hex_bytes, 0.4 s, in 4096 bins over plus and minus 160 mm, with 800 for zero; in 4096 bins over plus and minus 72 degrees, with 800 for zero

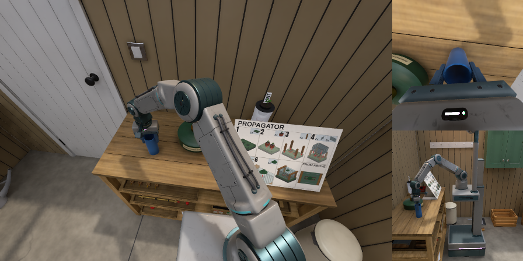R -230 656 513, 0 100 1, -100 0 -7, 57. Base. Head 6 49. Camera 1552, 0 75 66, 100 0 0

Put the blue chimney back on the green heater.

7DE7A76C2800800800941800800800800800
